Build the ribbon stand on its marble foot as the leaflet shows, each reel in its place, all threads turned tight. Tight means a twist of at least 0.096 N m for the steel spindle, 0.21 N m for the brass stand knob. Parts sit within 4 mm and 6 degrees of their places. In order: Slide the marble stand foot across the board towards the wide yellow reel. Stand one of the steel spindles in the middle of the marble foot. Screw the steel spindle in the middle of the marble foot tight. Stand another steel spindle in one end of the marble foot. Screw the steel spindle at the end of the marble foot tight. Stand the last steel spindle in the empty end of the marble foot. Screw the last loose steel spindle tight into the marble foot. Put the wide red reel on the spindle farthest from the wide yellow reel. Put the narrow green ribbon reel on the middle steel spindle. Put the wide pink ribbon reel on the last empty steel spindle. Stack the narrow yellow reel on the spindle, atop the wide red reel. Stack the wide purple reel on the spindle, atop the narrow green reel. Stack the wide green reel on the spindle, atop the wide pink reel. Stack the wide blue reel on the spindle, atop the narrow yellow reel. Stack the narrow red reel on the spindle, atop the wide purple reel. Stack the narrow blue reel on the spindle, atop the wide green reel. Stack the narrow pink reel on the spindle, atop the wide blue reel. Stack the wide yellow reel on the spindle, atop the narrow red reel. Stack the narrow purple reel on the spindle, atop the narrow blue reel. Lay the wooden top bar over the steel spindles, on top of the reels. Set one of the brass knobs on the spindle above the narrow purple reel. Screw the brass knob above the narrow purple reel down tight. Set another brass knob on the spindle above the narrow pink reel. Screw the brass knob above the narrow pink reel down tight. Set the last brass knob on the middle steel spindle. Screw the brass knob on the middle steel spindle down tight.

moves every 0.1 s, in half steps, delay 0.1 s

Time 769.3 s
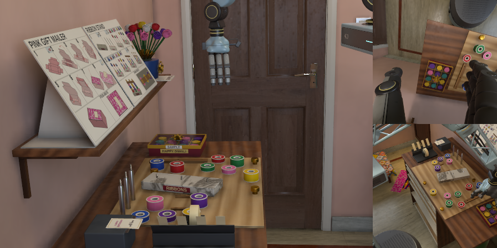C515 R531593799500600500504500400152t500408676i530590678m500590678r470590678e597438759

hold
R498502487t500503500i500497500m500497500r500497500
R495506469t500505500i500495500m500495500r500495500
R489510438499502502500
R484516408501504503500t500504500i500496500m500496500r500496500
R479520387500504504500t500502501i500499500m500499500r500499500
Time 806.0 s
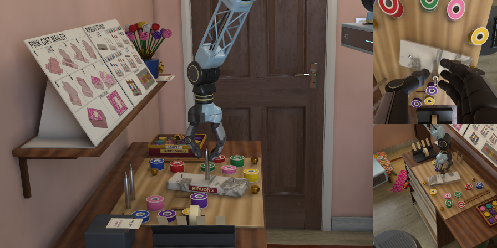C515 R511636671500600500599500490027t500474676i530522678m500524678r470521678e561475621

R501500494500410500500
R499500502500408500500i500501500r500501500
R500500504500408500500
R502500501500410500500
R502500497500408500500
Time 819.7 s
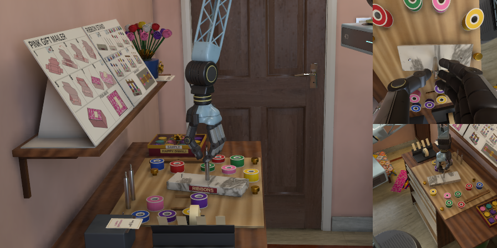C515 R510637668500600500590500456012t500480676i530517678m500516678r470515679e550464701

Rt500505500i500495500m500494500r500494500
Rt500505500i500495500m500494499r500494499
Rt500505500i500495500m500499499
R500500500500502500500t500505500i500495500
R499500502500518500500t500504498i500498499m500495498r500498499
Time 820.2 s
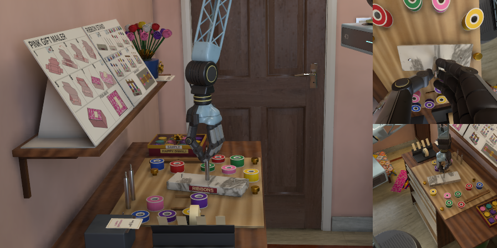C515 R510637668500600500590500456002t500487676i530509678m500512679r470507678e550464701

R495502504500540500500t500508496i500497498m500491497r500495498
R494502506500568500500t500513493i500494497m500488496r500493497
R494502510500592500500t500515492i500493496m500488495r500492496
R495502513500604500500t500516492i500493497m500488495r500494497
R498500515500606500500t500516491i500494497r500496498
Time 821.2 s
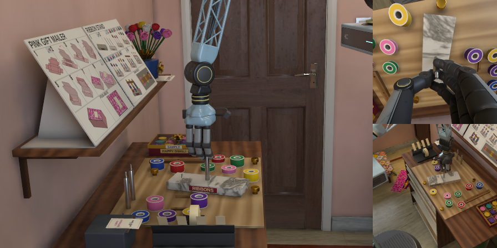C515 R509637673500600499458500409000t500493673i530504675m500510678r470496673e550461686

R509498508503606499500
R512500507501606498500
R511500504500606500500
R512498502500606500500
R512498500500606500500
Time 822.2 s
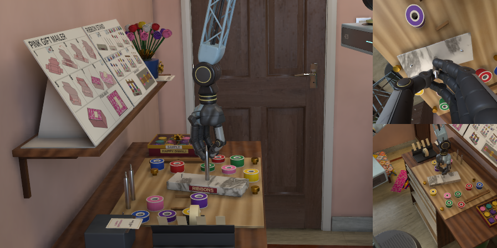C515 R515637673500600500432500574000t500493673i530503676m500510679r470496673e552459664

R503500490500606500500
R501500489500606500500
R499500490500606500500
R496500491500604500500
R495500493501600498500
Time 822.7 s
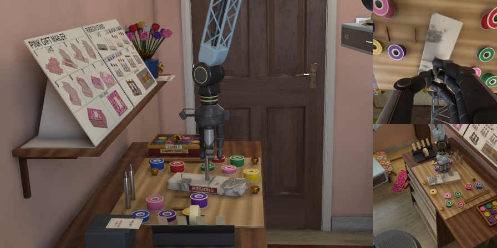C515 R515637669500600500524501597000t500493673i530503675m500510679r470496673e554461649

R494500494501596498500
R493500496500594500500e514526435
R492500498500592500500e514528439
R491500499500590500500
R491500499501588498500
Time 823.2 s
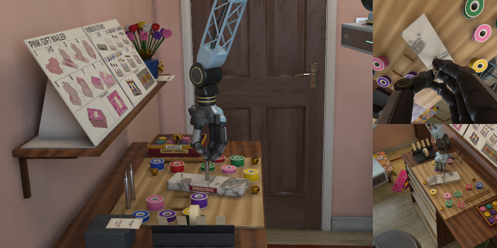C515 R513637667500600500590500544000t500493673i530502675m500511679r470496673e558467632

R492498502501586498500
R493500505500586500500e518540441
R493498505500582500500e525562420
R494498506501576498500e522558434
R494498506501562498500e512532468
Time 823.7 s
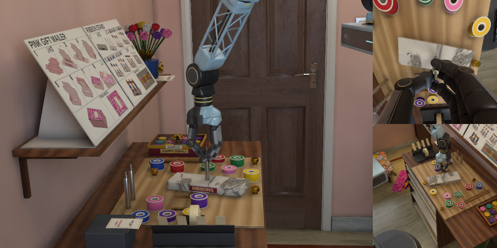C515 R510638667500600499595500468000t500495673i530498674m500512679r470496673e563478617

R496498507500546500500t500513493i500499500m500483494
R499496506502528501500
hold
hold
R502498504m500484494
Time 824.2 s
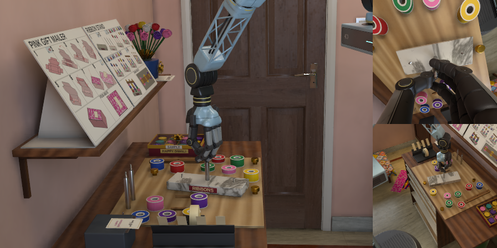C515 R509638668500600500582500442000t500497672i530496674m500513680r470496673e564482613

Rt500502498i500510502m500491496r500509503
Rt500480503i500527505m500512500r500527506
R502494504t500464504i500543505m500520499r500533505
R503476499t500465504i500542505m500527499r500534502
R500460496500494500500t500473501i500525501m500517499
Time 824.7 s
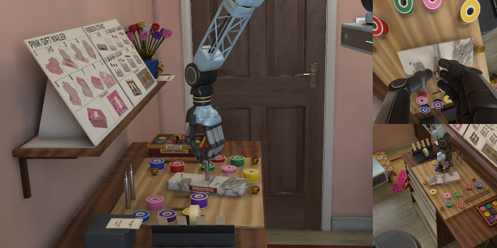C515 R509637669500600500582500442027t500475676i530525678m500526679r470523678e564482614

R494454494497476501500t500486500i500511500m500511500r500513500
R486456492495460501500t500494500i500504500m500504500r500506500e507462508
R481456489495446501500
R477454484493438500500
R477454484493434500500
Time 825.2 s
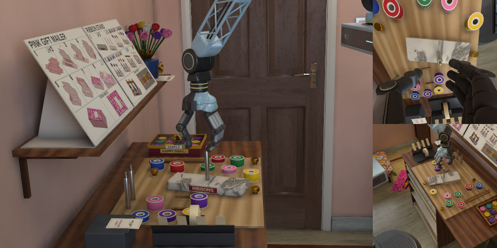C515 R506625666499600496596500471060t500457676i530541678m500541678r470540678e566472615

R475454488491434499500
R475454488491436499500e496470528
R474452485491436499500e498474524
R477454484492434498500e496480523
R474454485493434496500
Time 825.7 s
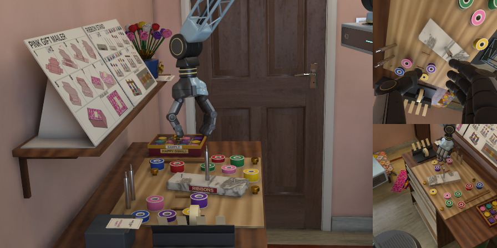C515 R500612662504599489595499531060t500457676i530541678m500541678r470541678e565463622

R477458484491434495500
R479462484492434493500
R485470482492434491500
R490478481493432489500
R496488479493430489500e491516504
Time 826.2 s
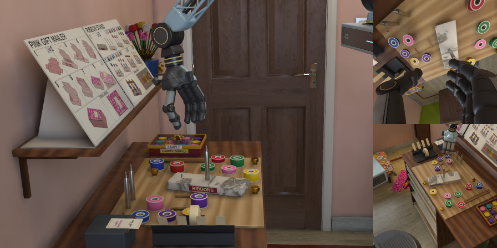C515 R495603657518598489559498581060t500457676i530541678m500541678r470541678e564459628

R499492478494430487500
R504498477497430485500
R507500476497430485500
R508502474500432484500
R506500473502432485500
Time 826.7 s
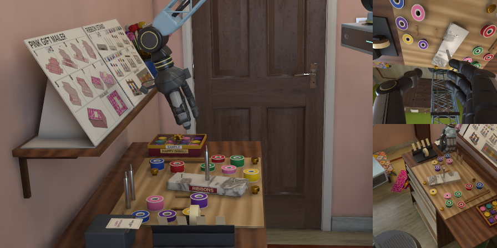C515 R496601652534594503497498600060t500457676i530541678m500541678r470541678e562465628

R507502472504430484500
R508502474506430485500e518524453
R509502475508430486500e526522443
R510500474510430487500
R510500474512430491500
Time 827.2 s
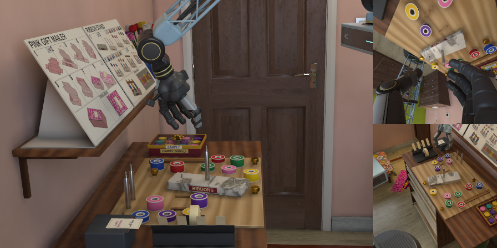C515 R498601645536588531437498578060t500457676i530541678m500541678r470541678e565471617

R509502475514430492500
R504506477513430494500
R495510476512430495500
R481518480510430499500
R469526485507432500500
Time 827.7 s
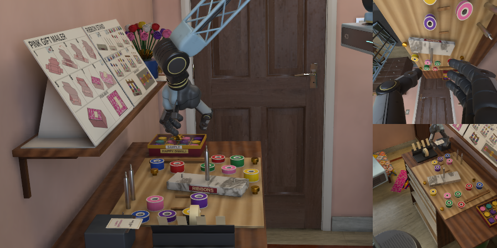C515 R498603639512582556403498524060t500457676i530541678m500541678r470541678e576471602

R458534490502436501500
R449538492501438503500
R446538494499440502500
R446540494499440502500
R443540495499440502500
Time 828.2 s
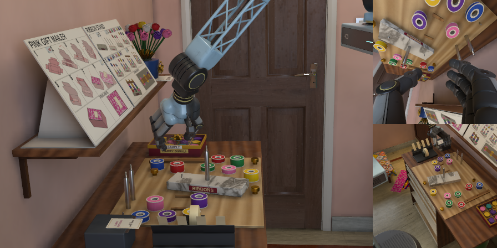C515 R485612636479581555406499466060t500457676i530541678m500541678r470541678e581474596

R444540498499440502500
R444538498498440503500
R444540498496440502500
R445542496497440501500
R444540498497440501500
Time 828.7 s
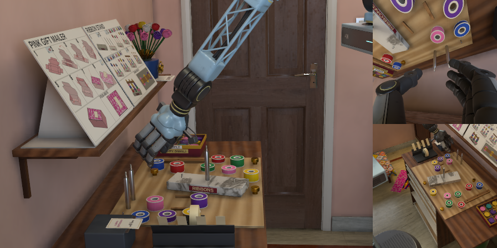C515 R469623634453581536438499422060t500457676i530541678m500541678r470541678e577478598

R445540499497446501500
R450538503496458502500
R461536508496474502500
R473530507
R485518505499498502500
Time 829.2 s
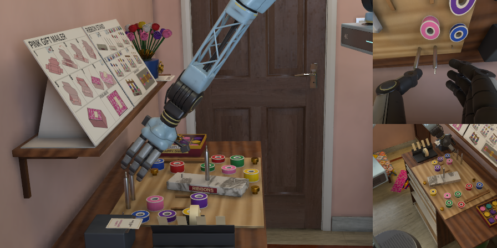C515 R457633633444581516471498404060t500457676i530541678m500541678r470541678e568486607

hold
hold
hold
hold
hold
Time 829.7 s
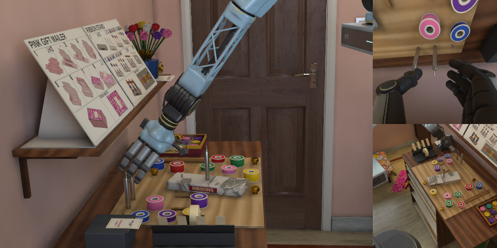C515 R455634633443581515471498404060t500457676i530541678m500541678r470541678e567489608

R489516503t500504500i500496500m500496500r500496500
R477532508t500508500i500493500m500492500r500493500
R473542510t500511500i500490500m500489500r500490500
R473536507t500512500i500489500m500489500r500489500
R480530507t500512500i500488500m500489500r500489500
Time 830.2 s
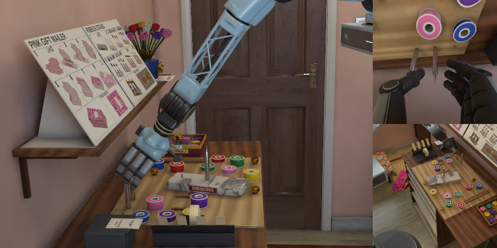C515 R451641635443581516471498404044t500465676i530533678m500532678r470533678e563494611

R483522506t500512500i500488500m500489500r500488500
R489516503t500512500i500488500m500488500r500488500
R495506501i500489500m500493500r500488500
Rt500506498i500496499m500496499r500497499
R500500500t500502499i500498499m500498499r500499499
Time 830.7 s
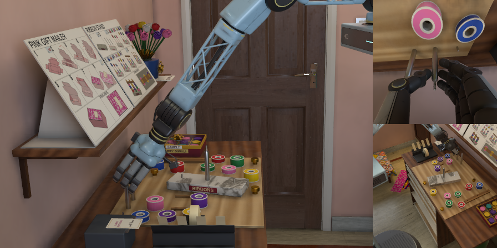C515 R448645635443581516471498404014t500480676i530516679m500518679r470516678e560500614

Ri500497500r500498500
Rt500506498i500496499m500495498r500496499
Rt500513495i500493498m500492497r500493498
Rt500518492i500492496m500489496r500491496
Rt500515494r500494498
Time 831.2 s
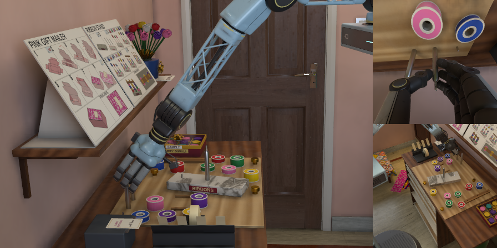C515 R448646635443581515471498404011t500484675i530511677m500518678r470511676e560501614

R500496500t500511495i500497499m500487496
R502482501t500509496
R502466501t500508497i500501501r500501501
R502452504
R508448509500502500500t500507498
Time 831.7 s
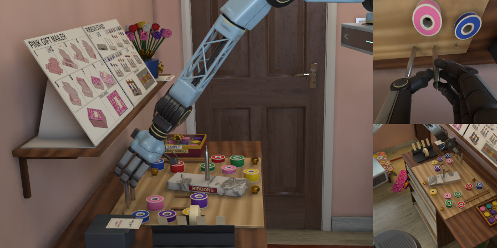C515 R448641635443581515471498404010t500486674i530507675m500520679r470507675e561498614

R524454523500510500500t500506498m500487496
R542464540501516498500i500501501m500489497r500501501
R559468554501522498500t500505498i500502501m500490497
R568470567500528500500r500502501
R572478571500530500500t500503499m500491497
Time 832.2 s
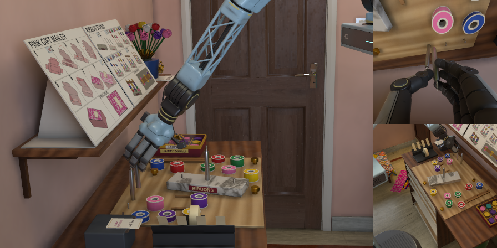C515 R458631645446581522459498409011t500485675i530508676m500520679r470508677e565486611

R574488572500530500500i500502501r500502500
R574496572501532498500t500502499
R576500573501532498500m500490496
R574500572503530499500t500503499
R572502571503530499500t500505499
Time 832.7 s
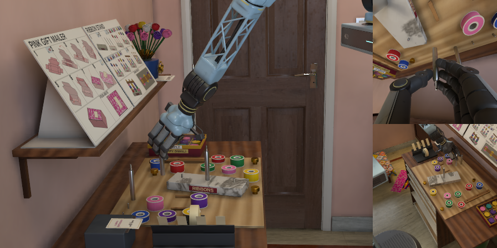C515 R477628665454581536436497423011t500483676i530510677m500518679r470510677e571481605

R564504562501526498500t500506498i500499500m500491497r500499500
R550506549500520500500t500507498
R532512532500514500500t500506498
R518518517501508498500
R506512506t500504498i500501500m500492497r500501500
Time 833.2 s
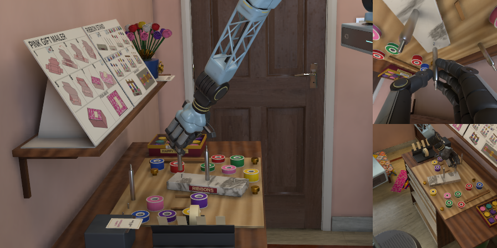C515 R490630678461581544423497436011t500484676i530509677m500518679r470510677e572482603

Rm500492498
R500498500t500503499
Rm500491497
R500500500t500505499
R503506499499500502500t500505498
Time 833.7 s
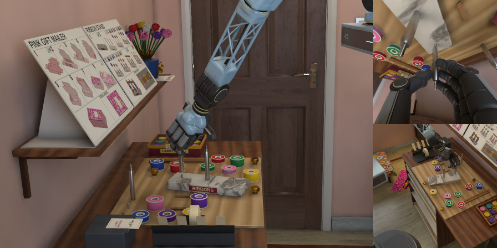C515 R491632679462581545423498437011t500483676i530510677m500518679r470510677e571483604

R503512499m500492497
R503514499499498502500m500493497
R500514500t500504498
R502514501m500492497
R500514500
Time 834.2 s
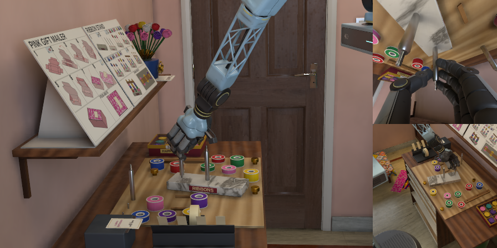C515 R491635679461581544423497436011t500483676i530510677m500518679r470510677e571486602

Rt500505498m500491497
Rt500506498i500499500r500499500
Rt500507498m500491497
hold
Rt500505499m500493498
R500502500t500502499m500498499
Rt500499500i500501500m500500499r500501500
Rm500501500
Rt500499500i500502500r500502500
Rt500499500i500502500m500501500r500502500
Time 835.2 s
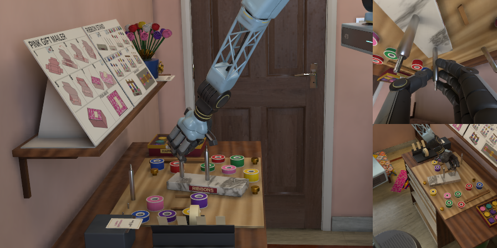C515 R491636679460581544423497436014t500482676i530510677m500519679r470510677e571488602

Rt500496500i500504500m500503500r500504500
Rt500492500i500510501m500506500r500509501
Rt500492500i500511501r500511501
Rt500495500i500509501m500503500
Rm500500499r500505501
hold
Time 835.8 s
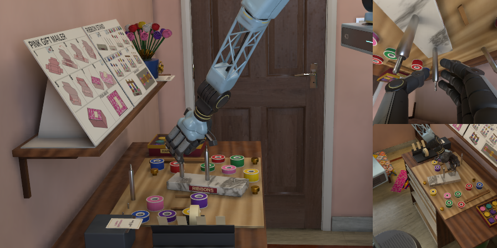C515 R491637679460581544423497436027t500474676i530521678m500525679r470521677e571488602

Ri500501500
R501498503494498494500i500501500r500501500
R498498503486494488500
R496496507483490486500
R496496507484486484500
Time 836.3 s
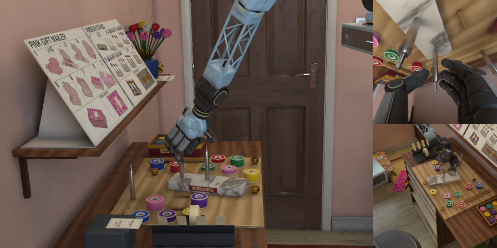C515 R491637679464585538425497434027t500474676i530524678m500524678r470524678e567483609

R498496503484484484500
R496496502484482484500
R497498505487480483500
R497496505487478483500
R495496501486476485500
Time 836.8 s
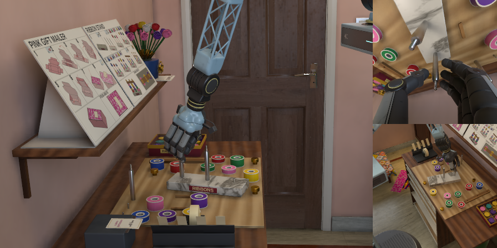C515 R491637679472593522436499423027t500474676i530524678m500524678r470524678e555468639

R495496504487476486500
R497498505488476484500e483486638
R496498502490476481500
R495498501489474480500e492504631
R494498503489474480500
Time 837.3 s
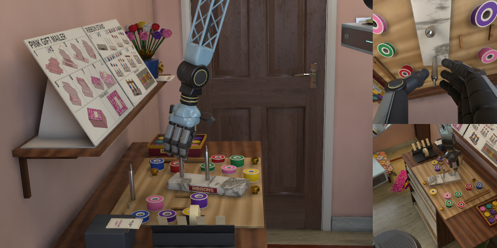C515 R490636679483598509455501411027t500474676i530524678m500524678r470524678e549462673

R495498504490472481500e497520606
R496498502493460480500
R497500501495446481500
R496500502497442489500
R499500502499438495500
